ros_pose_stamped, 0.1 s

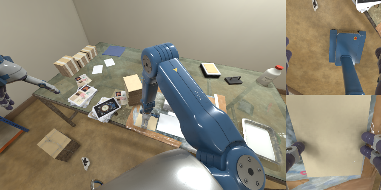R 458 -219 16, 0 0 -100, -74 68 0, 86, tips 0 -53 145, 12 49 146, -12 50 146. L 546 225 447, 0 0 -100, 0 -100 0, 126, tips 0 75 145, 12 -74 147, -12 -74 147. Camera 148 -33 768, 57 -28 -78, -43 -90 1
right_pose: {position: {x: 0.4576, y: -0.2189, z: 0.0164}, orientation: {x: 0.402, y: -0.916, z: 0.000, w: 0.001}}
right_gripper: {position: 0.0856}
right_thumb: {thumb_x: 0.0000, thumb_y: -0.0532, thumb_z: 0.1454}
right_index: {index_x: 0.0115, index_y: 0.0495, index_z: 0.1461}
right_middle: {middle_x: -0.0115, middle_y: 0.0496, middle_z: 0.1461}
left_pose: {position: {x: 0.5464, y: 0.2251, z: 0.4466}, orientation: {x: 1.000, y: 0.000, z: -0.001, w: 0.000}}
left_gripper: {position: 0.1261}
left_thumb: {thumb_x: 0.0000, thumb_y: 0.0752, thumb_z: 0.1454}
left_index: {index_x: 0.0115, index_y: -0.0741, index_z: 0.1465}
left_middle: {middle_x: -0.0115, middle_y: -0.0741, middle_z: 0.1465}

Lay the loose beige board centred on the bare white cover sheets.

right_pose: {position: {x: 0.4578, y: -0.2192, z: 0.0147}, orientation: {x: 0.402, y: -0.916, z: 0.001, w: 0.001}}
right_gripper: {position: 0.0698}
right_thumb: {thumb_x: 0.0000, thumb_y: -0.0396, thumb_z: 0.1454}
right_index: {index_x: 0.0115, index_y: 0.0391, index_z: 0.1461}
right_middle: {middle_x: -0.0115, middle_y: 0.0382, middle_z: 0.1461}
left_pose: {position: {x: 0.5468, y: 0.2250, z: 0.4464}, orientation: {x: 1.000, y: 0.000, z: -0.001, w: 0.000}}
